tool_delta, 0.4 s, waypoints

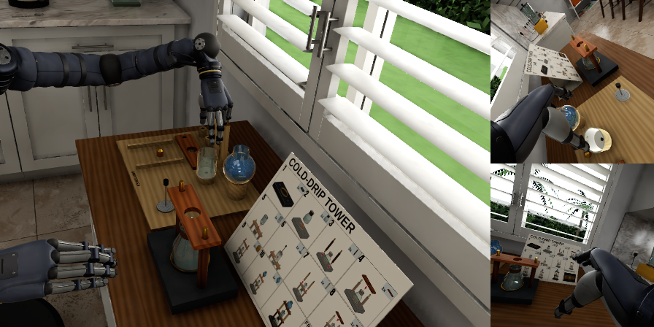R -200 521 469, 48 73 49, 82 -57 5, 96, tips 15 -12 123, 21 106 124, 4 106 125, -13 107 122, -28 104 102. L -38 595 1063, 0 100 0, -37 0 93, 96, tips 15 9 124, 23 -102 125, 7 -103 125, -10 -40 66, -22 -39 60. Base. Camera 1562, 6 55 84, 99 -10 0

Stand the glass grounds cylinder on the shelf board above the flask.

R500500500501499500500 L486538518499500500500t500501500i500500500m500499500r500500500l500500500 B500500500
